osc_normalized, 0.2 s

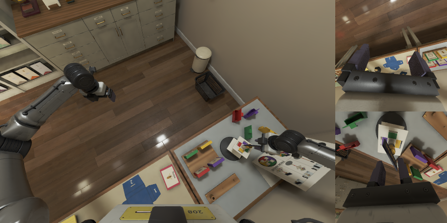R 272 -502 307, 0 0 -100, -95 32 0, 31. L 494 325 442, 0 0 -100, 0 -100 0, 94. Base. Camera 215 0 985, 35 0 -94, 0 -100 0

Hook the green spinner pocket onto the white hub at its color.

[-0.001, 0.000, 0.019, 0.000, 0.000, 0.000, 0.33, 0.000, 0.000, 0.000, 0.000, 0.000, 0.000, -1.00, 0.000, 0.000, 0.000]
